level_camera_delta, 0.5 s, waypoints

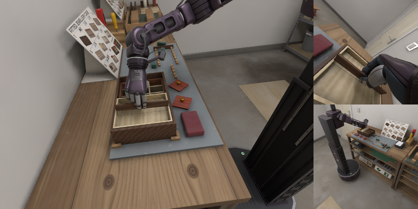R -74 354 386, -7 100 -6, -1 -7 -100, 2, tips 13 30 104, 20 44 106, 5 46 105, -8 34 51, -18 34 47. Base. Camera 1319, -5 68 73, 100 7 0

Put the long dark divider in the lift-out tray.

R502505495504496493498t500505499i499497499m500498499r500500500l500500500 B500500500
